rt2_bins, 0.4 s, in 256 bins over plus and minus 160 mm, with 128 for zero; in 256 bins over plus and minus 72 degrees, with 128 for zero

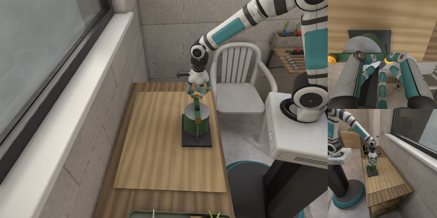R 495 -91 233, 0 -1 -100, -67 -74 0, 40, tips 0 -28 146, 26 -9 147, 17 23 146, -16 23 147, -27 -9 146. Base. Camera 411 694 903, 23 -67 -70, -96 -27 -6

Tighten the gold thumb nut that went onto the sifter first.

0 123 152 133 129 128 195 191 128 128 128 128 128 128 128 128 128 128 128 128 128 128 128 128 128 128
